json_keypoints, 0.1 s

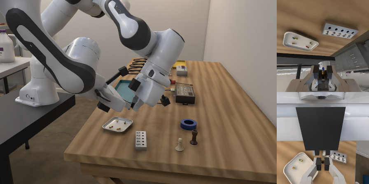R 607 35 121, 75 40 -53, 51 -86 8, 6. L 634 51 111, -42 -33 -85, 51 -86 9, 16. Camera 832 -712 443, -22 91 -34, 97 25 3
{"right": {"points": [517.0, -13.0, 184.1, 600.6, 45.8, 119.8, 613.9, 23.4, 121.9]}, "left": {"points": [684.4, 91.0, 212.6, 643.6, 35.5, 112.6, 625.3, 66.3, 109.5]}}

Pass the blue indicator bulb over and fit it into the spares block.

{"right": {"points": [527.0, -19.6, 184.8, 608.3, 36.9, 115.8, 620.9, 15.6, 117.7]}, "left": {"points": [700.8, 109.1, 231.8, 660.2, 53.6, 131.8, 641.8, 84.4, 128.7]}}
